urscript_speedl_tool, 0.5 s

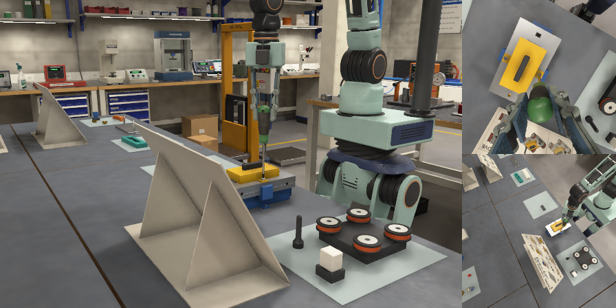R 90 178 1103, 0 100 0, 96 0 -27, 31. Base. Camera 442, 0 26 97, 100 0 0

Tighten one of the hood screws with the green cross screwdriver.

speedl(in_tool([0.000, -0.002, -0.020, 0.00, 0.00, -0.34]), a=5)
rq_move(255)
set_base([0.000, 0.000, 0.000])
